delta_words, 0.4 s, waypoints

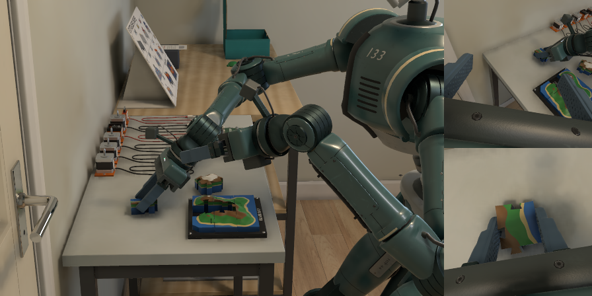R -175 649 1384, -66 75 -10, -16 0 99, 44. L -18 427 1117, -72 40 57, 65 10 76, 110. Base. Camera 673, 0 35 94, 100 0 0

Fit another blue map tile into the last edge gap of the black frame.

R right 8 up 22 near 3 ccw 6 close 9 L right 0 B500500500
